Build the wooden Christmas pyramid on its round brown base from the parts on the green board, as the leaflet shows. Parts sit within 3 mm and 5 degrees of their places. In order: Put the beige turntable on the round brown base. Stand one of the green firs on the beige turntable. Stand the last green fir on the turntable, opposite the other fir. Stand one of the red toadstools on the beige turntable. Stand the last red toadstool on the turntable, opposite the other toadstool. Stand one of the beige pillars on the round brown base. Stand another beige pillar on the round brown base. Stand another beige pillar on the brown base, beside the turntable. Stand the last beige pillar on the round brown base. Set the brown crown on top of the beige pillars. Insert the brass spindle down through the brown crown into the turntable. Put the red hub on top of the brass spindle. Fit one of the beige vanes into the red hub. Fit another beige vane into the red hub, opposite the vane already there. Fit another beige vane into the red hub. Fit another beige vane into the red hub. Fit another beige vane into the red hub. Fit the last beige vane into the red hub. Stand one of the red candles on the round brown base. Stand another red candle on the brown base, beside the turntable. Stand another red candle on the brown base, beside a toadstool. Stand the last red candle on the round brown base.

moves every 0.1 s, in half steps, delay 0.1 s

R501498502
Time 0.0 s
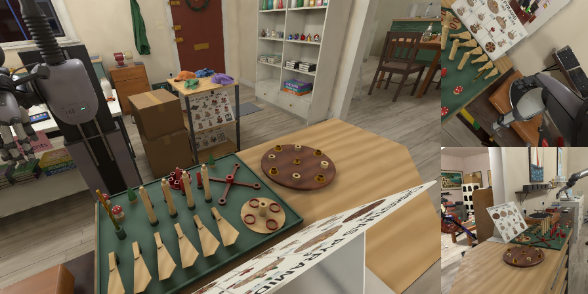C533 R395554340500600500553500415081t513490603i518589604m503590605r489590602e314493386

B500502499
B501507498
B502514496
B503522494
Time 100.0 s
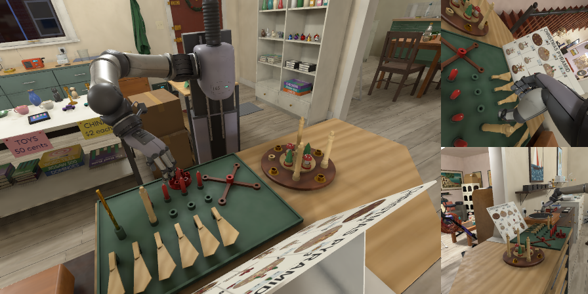C533 R452582346500600500586500449046t513510604i518568605m503569605r489569603e410532426

R446510466500508500500
R466508479
R481506487498504501500
R492504494
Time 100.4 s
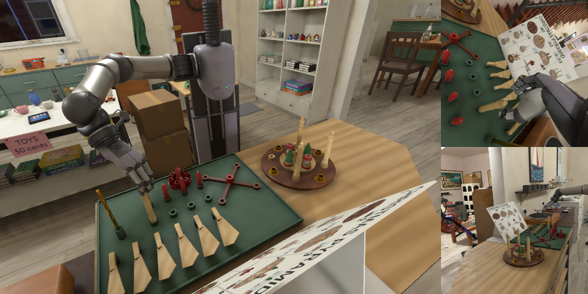C533 R444584341501600500584500446046t513510604i518568605m503569605r489569603e412534424

R498500499
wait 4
R503496503
hold
hold
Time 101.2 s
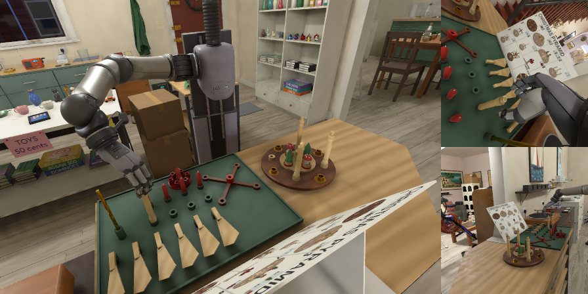C533 R444584341500600500584500446046t513510604i518568605m503569605r489569603e412534424

hold
R501520502t500505500i500496500m500496500r500496500
R501540502t500506500i500495500m500495500r500495500
R501558502i500495500r500495500
R501560502t500504500i500495500m500495500r500494500e498530494
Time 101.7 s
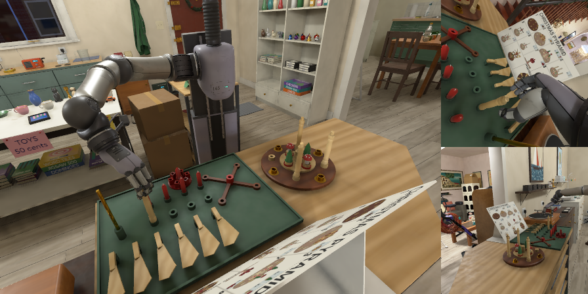C533 R444588341500600500584500446038t513514604i518565605m503565605r489566603e412536424

R503554503t500504500i500495500m500496500r500494500e497530497
R503544503i500495500m500496500r500494500
R503530503t500503500i500495500m500496500r500494500
R501518502t500504500i500495500m500496500r500494500
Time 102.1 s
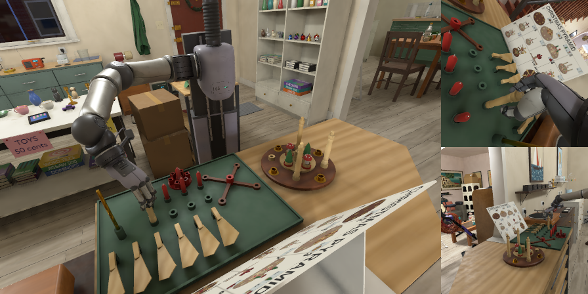C533 R444598341500600500584500446029t513518604i518559605m503560605r489559603e412541423

R501508502i500495500m500496500r500494500
Rt500504500i500495500m500496500r500494500
Rt500504500i500495500m500496500r500494500
Rt499504500i500495500m500496500r500494499
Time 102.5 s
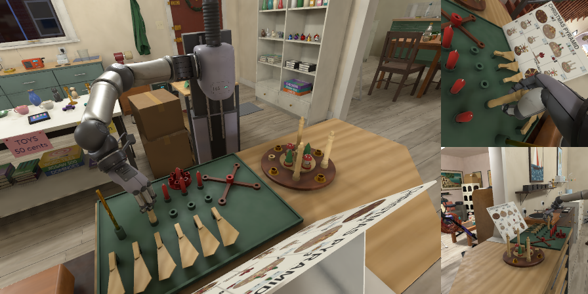C533 R444599341500600500584500446020t513522604i518553605m503556605r489551603e412541423

Rt499504500i500495500m500496500r500494499
Rt500504500i500494500m500496500r500494500
Rt500499500i500499500m500496500
R502496501t500499500m500495500
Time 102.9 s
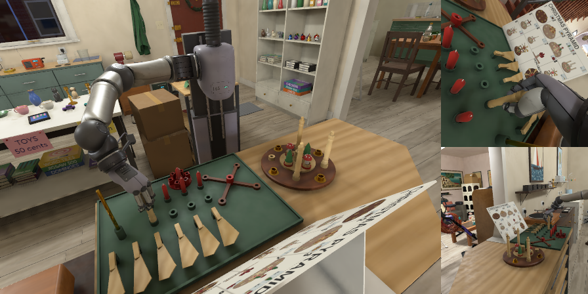C533 R444599341500600500584500446013t512525605i518549606m503551605r489544602e412541423

R502484501m500495500
R502468501m500495500
R504458505m500495500
R507456508t501505499i499496499m500501500r500499500
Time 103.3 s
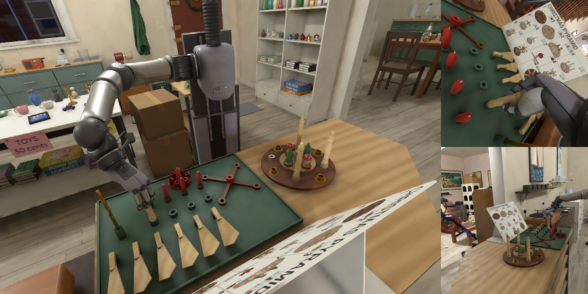C533 R444596341500600500584500446012t512523605i518550606m503545605r489543602e412540423

R523460520t501510498i499494498m500500499
R541462531t501508498i500495498m500501499
R568462552500496500500t501505499i500496499
R589458567500494500500
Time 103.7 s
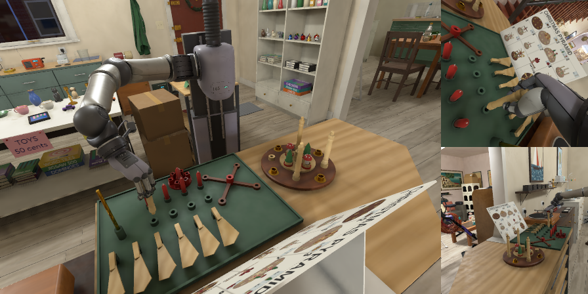C533 R448590344500600500584500446009t512526604i518549606m503545605r489542602e409535426

R609456577502486499500t501505499i499495498
R621460582502480499500i499494498e499472511
R629470582502474499500t501507498i500493498m500499500r500499500
R634482576499470498500t501508498i500493498
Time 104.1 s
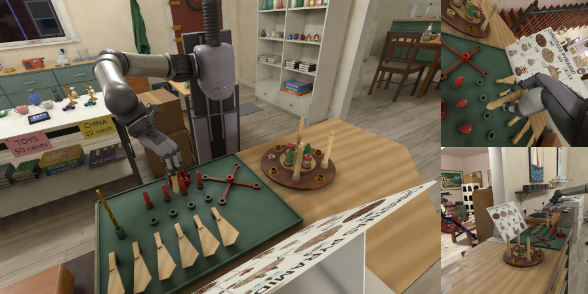C533 R467583357500600500588500453009t512525604i517549606m503545604r489542602e409529429

R637500571501468498500
R638516569501468498500
R634530570501470498500
R632534575501472498500e562498464
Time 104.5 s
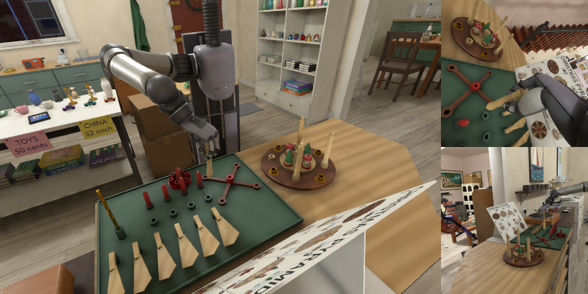C533 R491583369501600501596500470008t512526604i518549606m503545605r489541602e417526424

R629530582501474498500e563496468
R627526589501476498500e570492470
R625518594501480498500e577482477
R620514597501482498500e580478482
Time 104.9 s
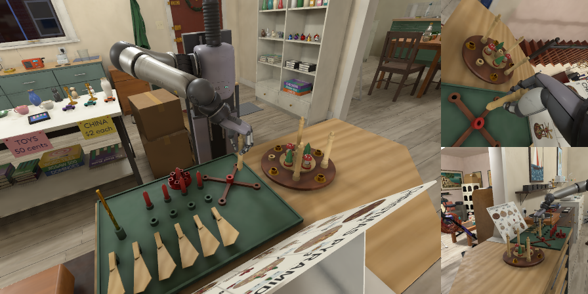C533 R513589383502600502599499486008t512526604i518549606m503545605r489541602e430524418

R607508591499486498500e578476489
R592506581500490500500
R569504563
R552504547
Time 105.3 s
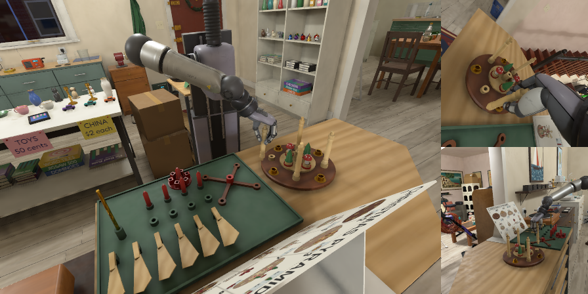C533 R531591398502600502600499494008t512526604i518549606m503545605r489541602e443520417

R532504530
R521504521
R510502512499500498500
hold
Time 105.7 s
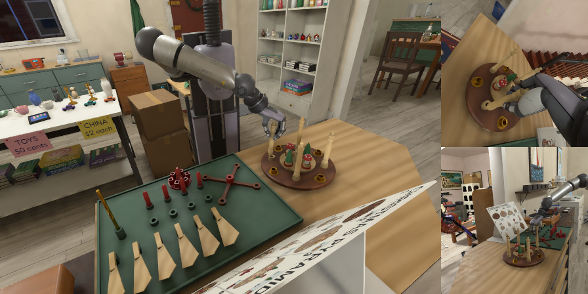C533 R537592403502600502600499494008t512526604i518549606m503545605r489541602e448518418

hold
hold
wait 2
R502500499
hold
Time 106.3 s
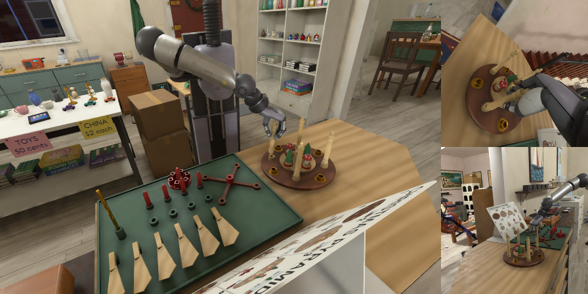C533 R537592404502600502600498494008t512526604i518549606m503545605r489541602e447518418

hold
R501500502
hold
hold
R501500502501500496500t503507498m500499499
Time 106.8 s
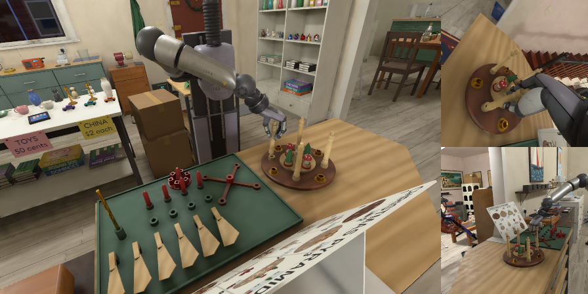C533 R537592403502600502600498494008t512526604i518549606m503545605r489541602e448518417

R500500500501500491500
R500502500
R500502500
R501504502
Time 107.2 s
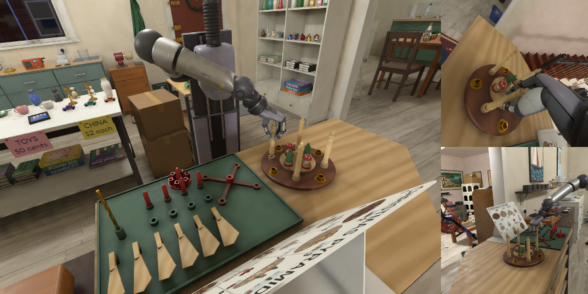C533 R537592403506600503600494494008t513526604i518549606m503544604r489541602e446520417

R501508504
R501510504
R501512502
R501514502
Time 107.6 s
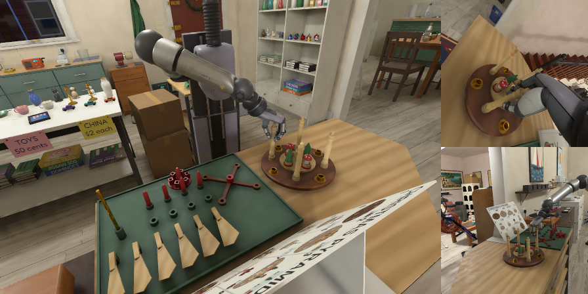C533 R537594403506600503600494494008t513526604i518549606m503544604r489541602e446520417

R501514502
R501510502
R501506502
hold
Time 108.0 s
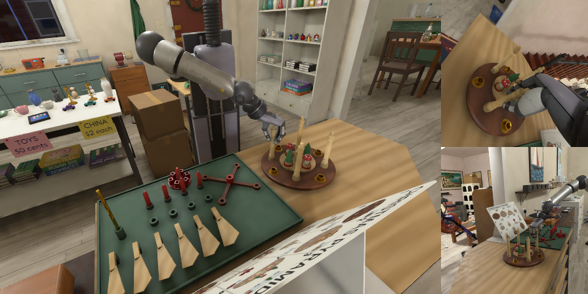C533 R537596403506600503600494494008t513526604i518549606m503544604r489541602e447521416

Rt501507499
hold
hold
Rt501504499i499496499
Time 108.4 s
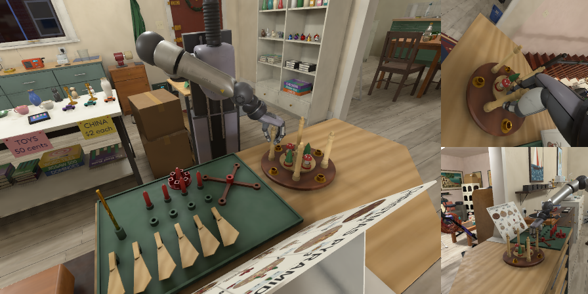C533 R537596403506600503600494494008t513526605i518549606m503544604r489541602e447521416

Rt500500499i500499500
Rt500498500i500501500m500502500r500502500
Rt500497500i500503500m500503500r500503500
Rt500496500i500504500m500505500r500505500
Rt501493500i500510500m500512501r500512500
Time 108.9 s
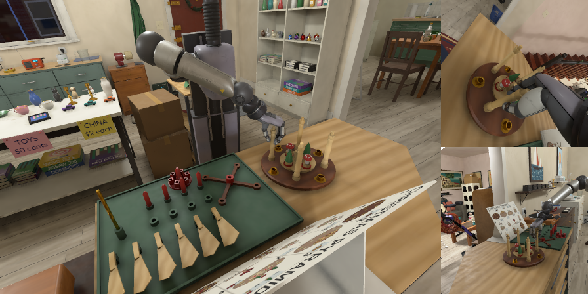C533 R537596403506600503600494494013t512523605i518551606m503546604r489543602e447521416

Rt500486500i500516499m500519501r499522500
Rt500487500i500516499r500523500
Rt500491500m500514501
Rr501509499
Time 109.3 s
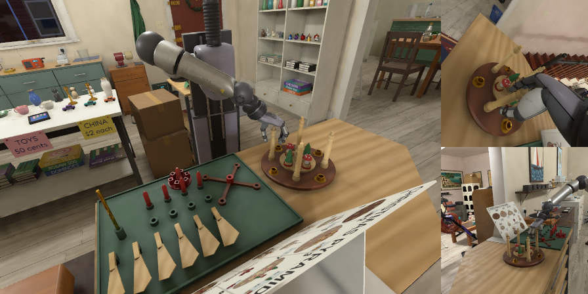C533 R537596403506600503600494494043t512510605i518567605m503564605r489565603e447521416

Rt500499500
hold
hold
hold
R501490502
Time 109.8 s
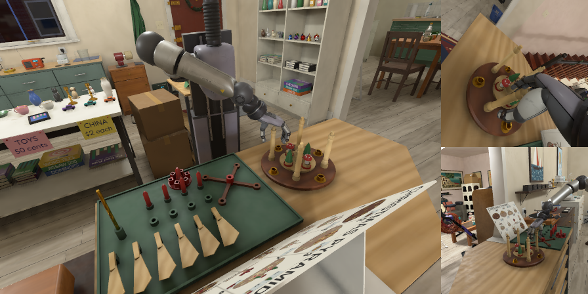C533 R537596403506600503600494494049t512508605i518570605m503570606r489571602e447521416

R500474500
R498450501
R498430499
R493426498
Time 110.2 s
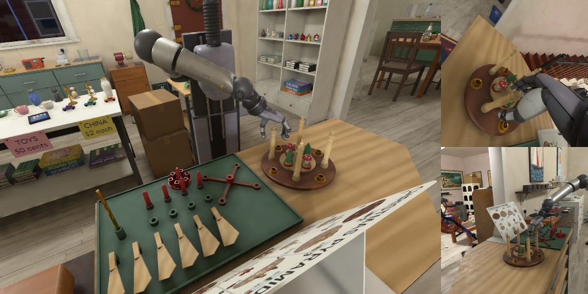C533 R537589403506600503600494494049t512508605i518570605m503570606r489571602e445518418

R491434497
R475444487
R454450472e447510506
R428458455
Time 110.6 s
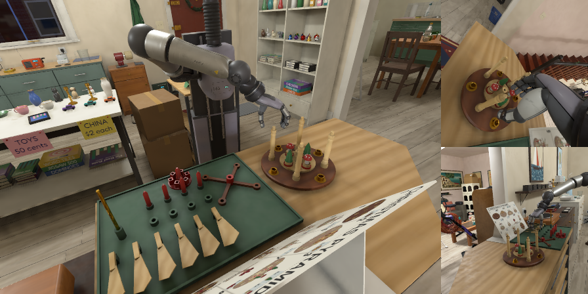C533 R533579401506600503600494494049t512508605i518570605m503570606r489571602e439516420

R405472441499500504500
R394500434498498507500
R389534431497498509500
R394570434497498509500
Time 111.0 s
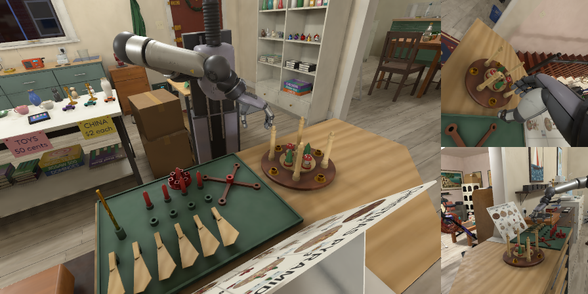C533 R515578390503600502600497495049t512508605i518570605m503570606r489571602e426522421

R403596435
R421612447497498505500
R444614461e484564488
R468602476e496556487
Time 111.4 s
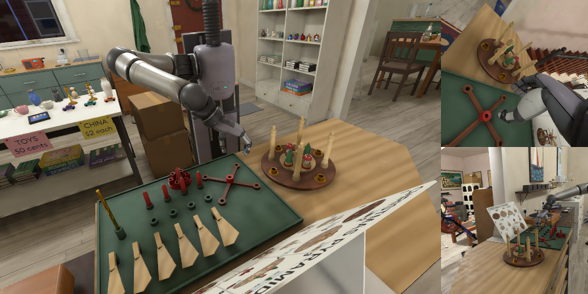C533 R500595380501600500600499496049t512508605i518570605m503570606r489571602e420532420

R484580488
R494556495
R500536500
R502522501
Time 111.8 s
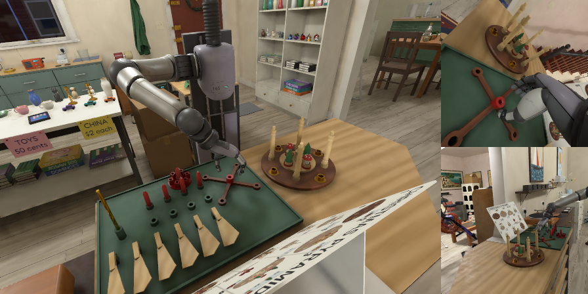C533 R498607378500600500600500496049t512508605i518570605m503570606r489571602e420538419

hold
hold
R501498502
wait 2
R501508502t500505500i499495500m500494500r500495500
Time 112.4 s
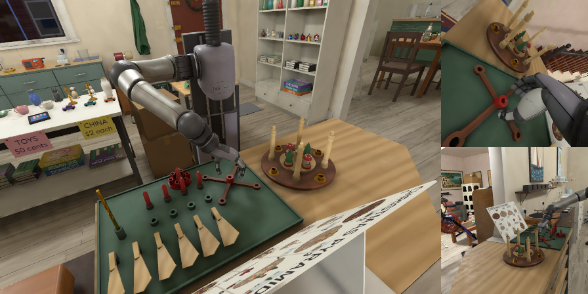C533 R498609378500600500600500496049t512508605i518570605m503570606r489571602e420538419

R501520502
R501528502t500505500i500495500r500495500
R502528501t500504500i500495500m500494500r500495500
R502522501t500504500i500495500m500494500r500495500
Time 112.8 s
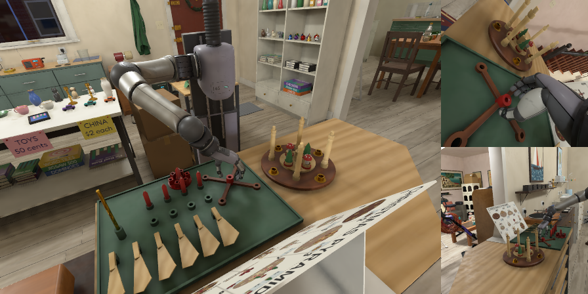C533 R498613378500600500600500496038t513513605i518564605m503563606r489565602e421540418

R502514501t500504500i500495500m500494500r500495500
Rt500504500i500495500m500494500r500496500
Rt500505500i500495500m500494500r500496500
Rt500505500i500495500m500494500r500496500
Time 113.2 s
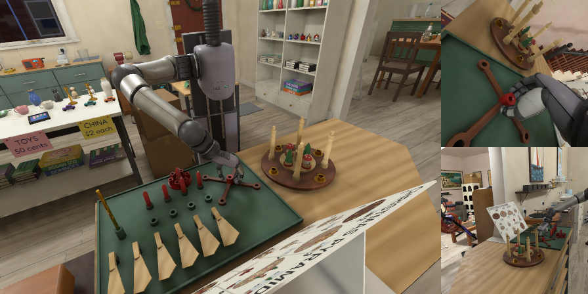C533 R498615378500600500600500496026t513518605i518558605m503556606r489560602e421541418

Rt500505500i500495500m500494500r500496500
Rt500505500i500495500m500494500r500496500
Rt500505500i500495500m500494499r500496500
Rt500502499i500499500m500498499r500494500
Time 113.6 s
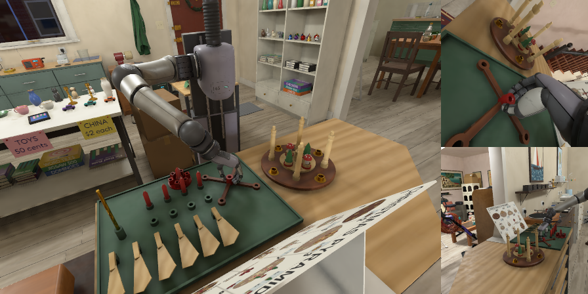C533 R498615378500600500600500496017t513522605i518553606m503550606r489555602e421541418

R501496502t500507498i500498499m500498498r500491500
R501482502t501511497i500495498m500497498
R503460503t501511497
R511432507t501511497i500494498m501496499
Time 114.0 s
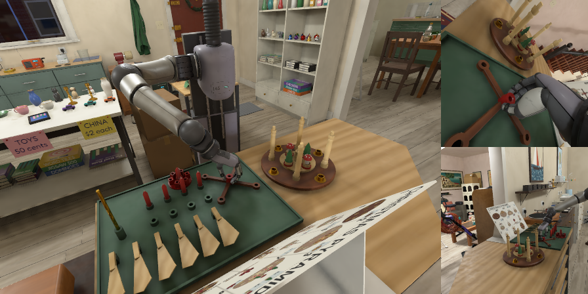C533 R498613378500600500600500496016t513523604i518553605m503550605r489546602e421540418

R522408512
R544386520i499493498e511446507
R566372526t500509498e525438505
R587370532e544438499
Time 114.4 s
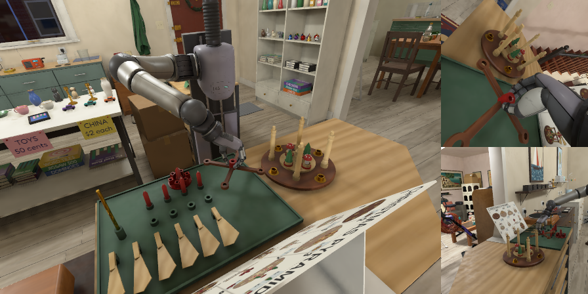C533 R504595380500600500600500496016t513524604i518554605m504550606r489546602e422531419

R598378535
R616400538
R632422541500502500500
R646450546
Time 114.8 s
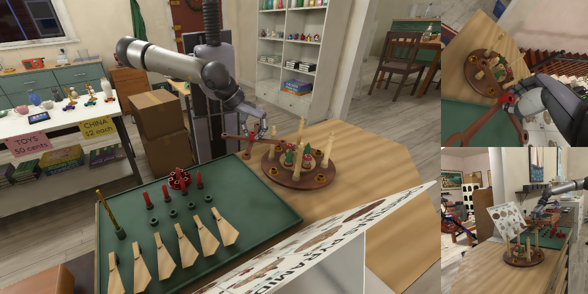C533 R523576386500600500600500495016t513523604i517553605m504550606r489546602e435520418

R653470548
R642490547500502500500
R625502541e607500503
R593508532
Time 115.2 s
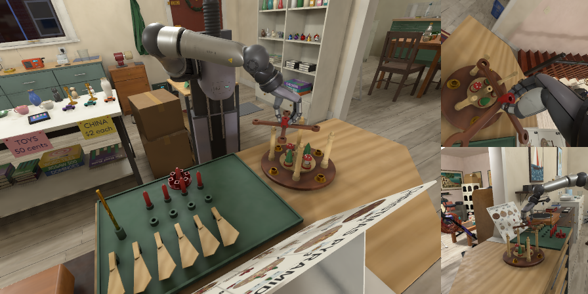C533 R548573394499600500600501494016t513523604i517553605m504550606r489546602e457516418

R568510523
R542510514
R526510509499500498500
R512506505
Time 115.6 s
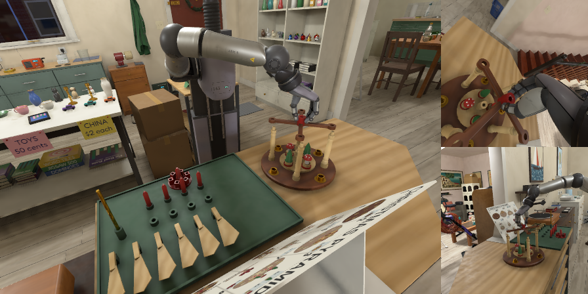C533 R558575397500600500600500494016t513523604i517553605m504550606r489546602e465518419

R505502503
hold
hold
R501500502497500497500
R501504502494498495500
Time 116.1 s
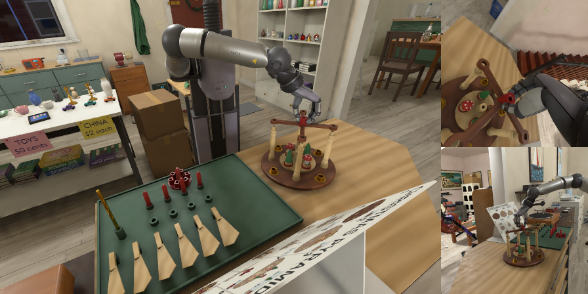C533 R558576397500600500600500494016t513523604i517553605m504550606r489546602e466518419

R501506502
R501510502
R500510500
R501512502
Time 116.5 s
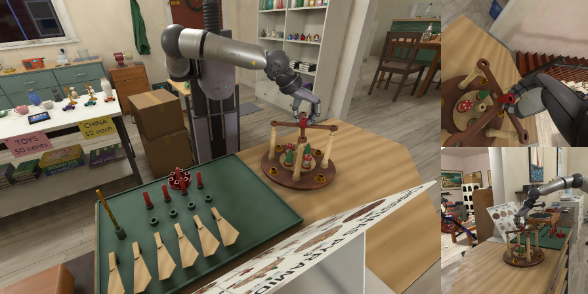C533 R558577397502600498600498495016t513523604i517553605m504550606r489546602e465518419

R501512502
R501512502
R501512502
R501512502
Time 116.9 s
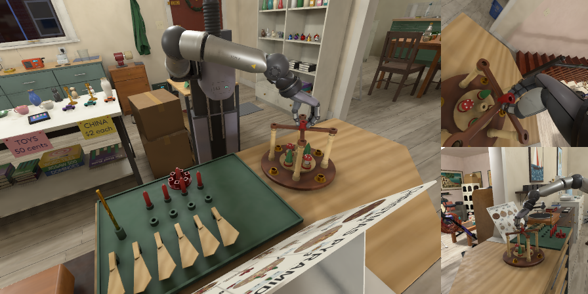C533 R558579397502600498600498495016t513523604i517553605m504550606r489546602e465519418

R501510502
R501506502
hold
hold
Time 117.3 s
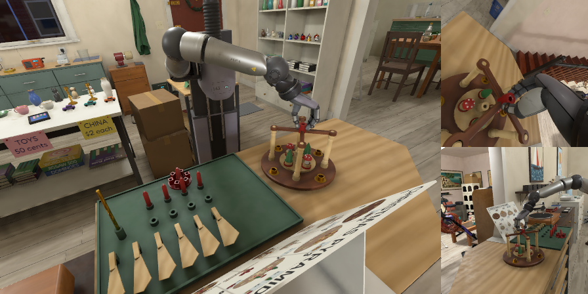C533 R558581396502600498600498495016t513523604i517553605m504550606r489546602e466520418

hold
Rt500505499i500497499m500498499
Rt501500500i500499500m500499500
Rt500498500i500502500m500502500r500502500
Rt500497500i500503500m500503500r500503500
Rt500497500i500504500m500504500r500505500
Rt500493500i500508500m500512500r500508500
Ri500508500m500513500r500513500
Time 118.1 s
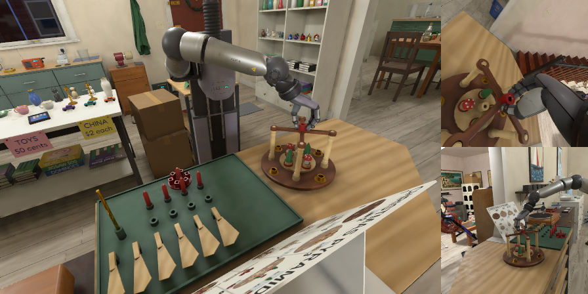C533 R558581397502600498600498495023t513519605i518557605m503553606r489550602e466520418

Rm500510499
Rt499498500i500503500r500510500
Rr500506500
hold
